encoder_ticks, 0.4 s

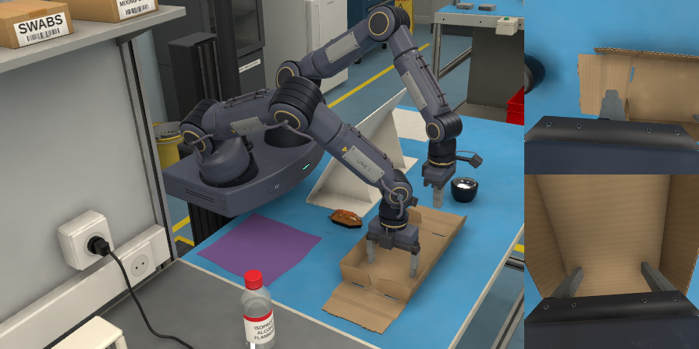R joints -3 68 9 80 -44 44 -51, 534 -87 15, 0 0 -100, 100 4 0, 99. L joints -7 57 -6 83 -22 44 23, 545 153 74, 0 0 -100, 4 -100 0, 0. Torso joints 587. Base. Camera 1032 -1103 880, -59 66 -47, 77 63 -8
2016,2818,2154,2963,1552,2544,1472,99,1965,2699,1984,2988,1795,2550,2314,0,587,0,0,2048

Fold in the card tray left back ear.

2018,2833,2147,2961,1546,2530,1475,100,1996,2750,2001,2826,1811,2650,2255,0,586,0,0,2048
